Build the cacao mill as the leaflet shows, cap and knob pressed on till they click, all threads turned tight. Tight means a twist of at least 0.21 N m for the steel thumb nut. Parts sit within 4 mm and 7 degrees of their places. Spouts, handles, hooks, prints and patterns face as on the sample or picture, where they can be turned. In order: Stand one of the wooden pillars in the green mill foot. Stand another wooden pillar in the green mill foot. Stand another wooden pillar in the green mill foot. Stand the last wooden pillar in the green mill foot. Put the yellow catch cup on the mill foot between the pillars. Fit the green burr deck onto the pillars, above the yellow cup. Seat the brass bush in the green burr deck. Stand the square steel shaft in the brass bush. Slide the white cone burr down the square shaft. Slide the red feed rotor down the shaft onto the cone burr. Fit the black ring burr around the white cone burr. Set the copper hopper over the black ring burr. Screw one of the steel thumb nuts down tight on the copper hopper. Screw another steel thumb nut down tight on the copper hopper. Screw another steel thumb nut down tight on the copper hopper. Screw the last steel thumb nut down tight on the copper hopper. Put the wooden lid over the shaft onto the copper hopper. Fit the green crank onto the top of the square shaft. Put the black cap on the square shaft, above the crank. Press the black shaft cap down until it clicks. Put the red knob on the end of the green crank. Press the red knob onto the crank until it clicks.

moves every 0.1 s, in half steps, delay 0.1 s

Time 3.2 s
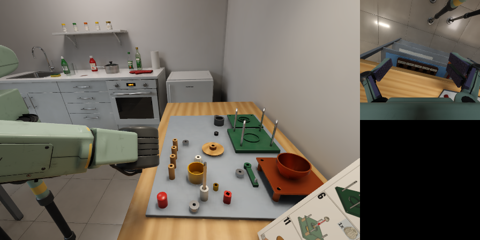C527 R418575271500600500479500598120e475555327

hold
R500494500
R500482500e500482500
R500468500e500468500
R500466500e500464500
R500478500e500476500
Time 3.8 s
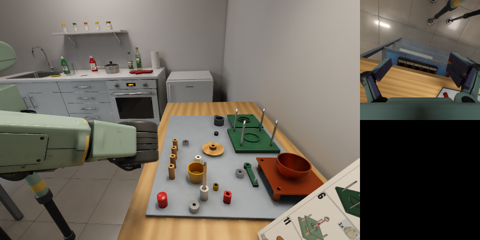C527 R418569271500600500479500598120e474550327

hold
hold
hold
hold
hold
B501502499
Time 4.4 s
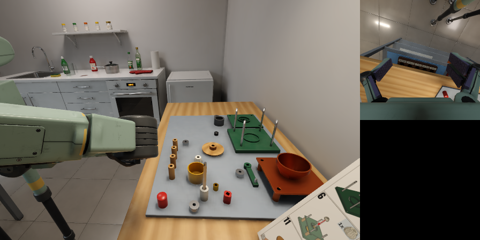C527 R418568271500600500479500598120e475549327

B504506497
B507512494
B511518491
B514523488
B517527486
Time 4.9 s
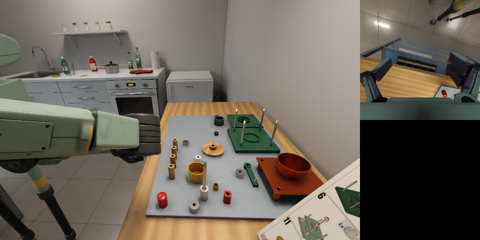C527 R419568276500600500481500598120e477549331

B519530485
B521534483
B524538480
B526541479
B527543478
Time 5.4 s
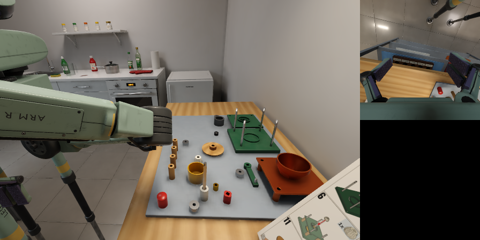C527 R423568290500600500488500599120e484549342

B527544478
B528545476
B529545476
B529544477
B527543478
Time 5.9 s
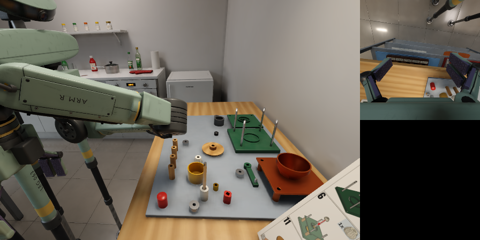C527 R429568308500600500496500600120e494549354

B526542478
B525540479
B523537481
B521534483
B519530485
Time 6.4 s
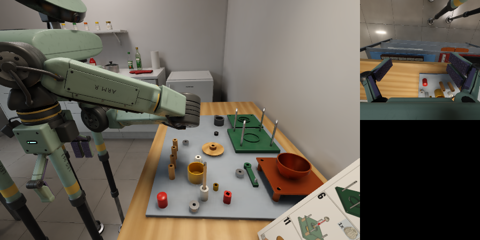C527 R435568323500600500503500600120e504549364

B516526487
B513522489
B510517491
B507512494
B504505497
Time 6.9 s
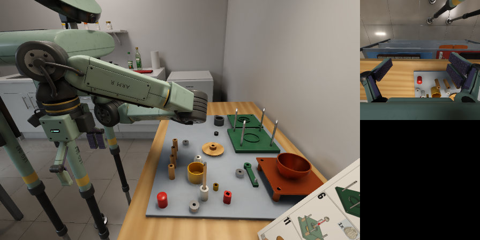C527 R439568331500600500507500600120e509549370

hold
hold
hold
hold
R513502505500492500460e509484527
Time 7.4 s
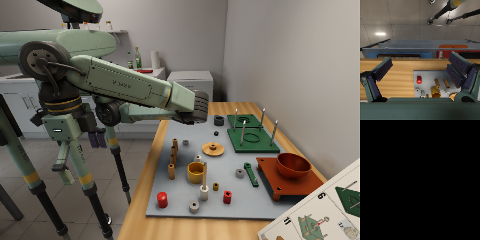C527 R439568331500600500507500600120e509549370

R527506511500482500460e519470558
R551510520500466500460e528456599
R570514528500452500460e527452628
R591518535500440500460e519442661
R603520540500432500460e508454666
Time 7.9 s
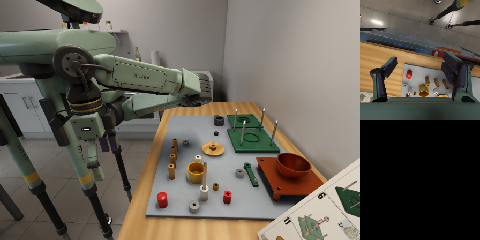C527 R453571336500600500474500597093e515538396

R610522543500428500460e502482653
R610524543500426500460
R608522541500428500460
R602520540500432498500
R584518532500442498500
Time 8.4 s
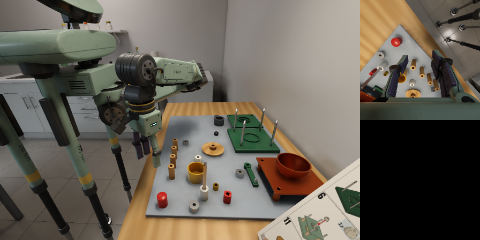C527 R481577347499600500422500562047e514538429

R559516523500456498500
R536518512500474498500
R519518506
R506514501
hold
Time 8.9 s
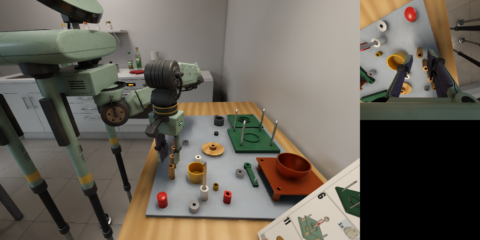C527 R490581350500600499410500544035e512540436

hold
hold
hold
R500510502
R500522502
R500536502
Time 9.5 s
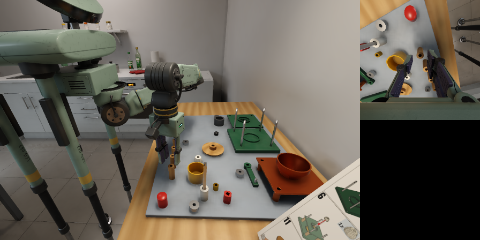C527 R490584351500600500411500545035e512541437

R500542500
R500540500
R500528500
R498514500
R500504500
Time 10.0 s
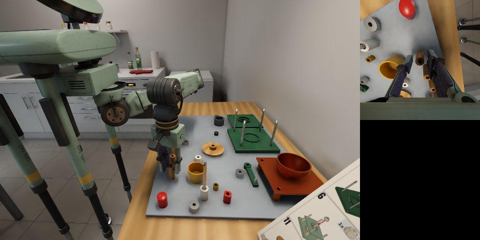C527 R490592351500600500411500545035e513544437

hold
R500500500500500500478
hold
hold
hold
hold
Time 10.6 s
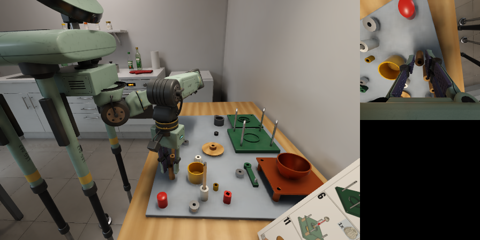C527 R490592351500600499411501545019e513544437

hold
hold
hold
R500500500500500500490
hold
hold
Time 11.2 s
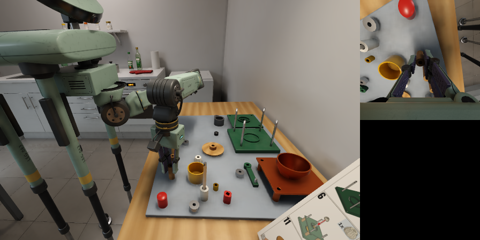C527 R490592351500600500411501545018e513544437

hold
R500476500
R504452502
R519434510
R541432521e475456529
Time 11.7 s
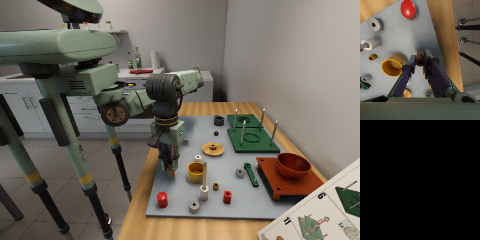C527 R491584351501600499411501545018e512541438

R571434536e469460544
R594442547e473480546
R607450554e469478548
R611454555502500500500e469472540
R609456555e477480527
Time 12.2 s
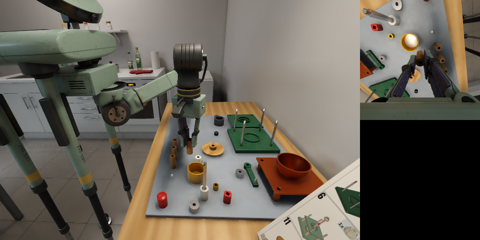C527 R511570361500600499411500545018e505533449

R609456553
R611458555e489486509
R611456555e482466504
R607456554e487468493
R603460552e498480484
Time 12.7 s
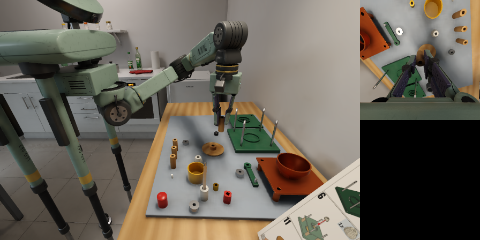C527 R539559376499600500411499545018e501528451

R592472545
R575486537
R549504522
R527518511
R508518501
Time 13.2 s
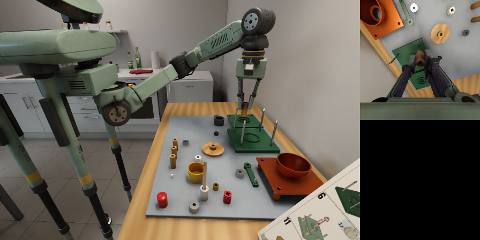C527 R558554385500600500411500545018e503529448

hold
R500500500
hold
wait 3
R500506500
R502512500
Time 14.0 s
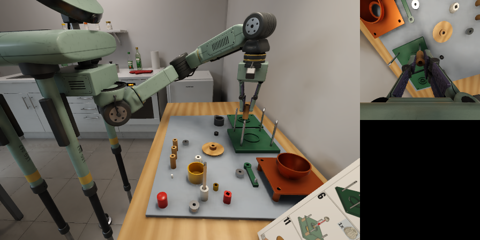C527 R558556385500600500411500545018e503529448

R502520500
R500526498
R500534500
R500542500
R500562500
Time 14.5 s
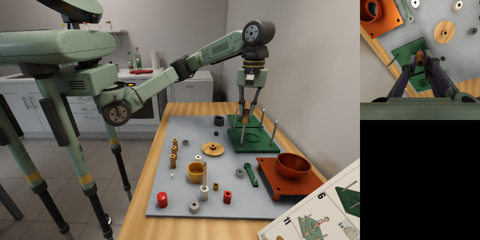C527 R559562385500600500411500545018e504533450

R500580500
R500588500
R500584500
R500564500
R500548500
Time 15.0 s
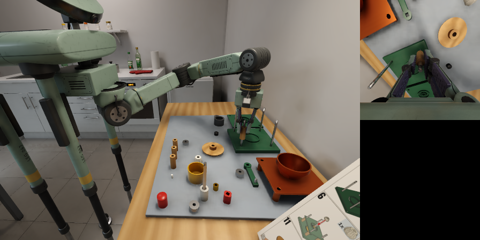C527 R559583385500600500411500545018e505542455

R500530500
R500520500
hold
hold
R500506500500500500513
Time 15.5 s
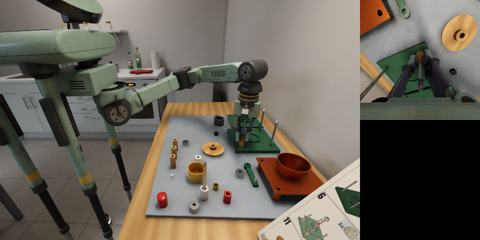C527 R559587385501600500411500545018e505544455

hold
R500506500
hold
hold
hold
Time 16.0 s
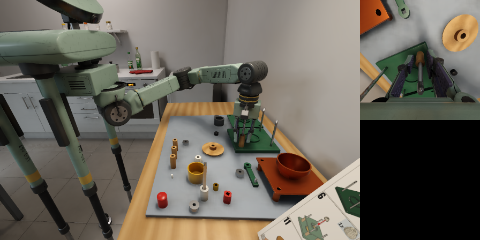C527 R559588385500600500411500545031e505545456

R500492500
R500476500
R500452500
R500430500
R500412500
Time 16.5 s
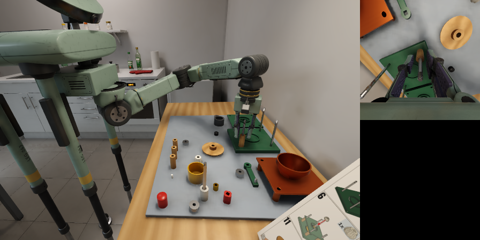C527 R559580385501600500411500545031e504540454

R500406500
R490418499
R472440499
R442468503500500500503
R408496505
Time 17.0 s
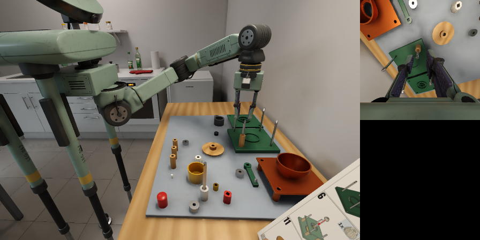C527 R553562385501600500411501545032e501531453

R386518506
R376534505
R370542506
R372542505
R370542506
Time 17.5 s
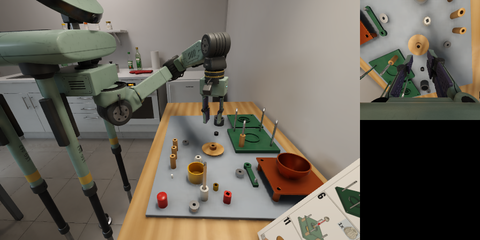C527 R519570387502600500411502545034e491533468

R372542505
R380540504
R396534504
R422532503
R454530502
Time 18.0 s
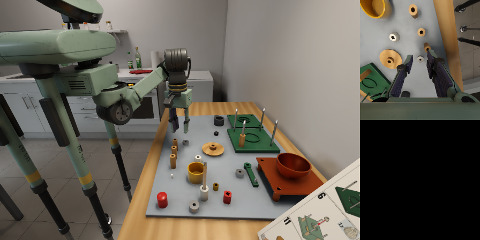C527 R495578388502600500411501545034e484535476

R480524500
hold
hold
R498500500
hold
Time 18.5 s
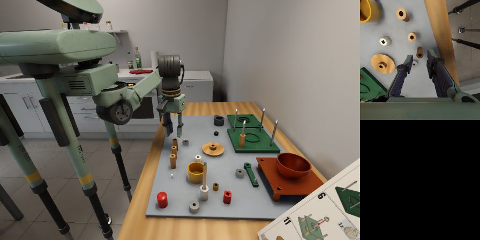C527 R492581388501600500411500545034e483537476

hold
hold
R502512500
R502524500
R502538500
R500542500
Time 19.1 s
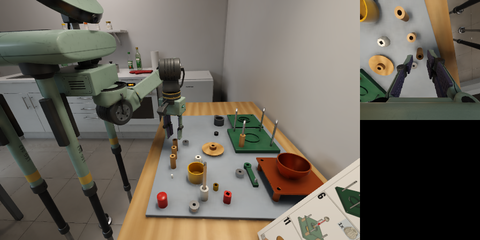C527 R492585388500600500411500545034e484539477

R500540500
R500528500
hold
R500504500
R500500500
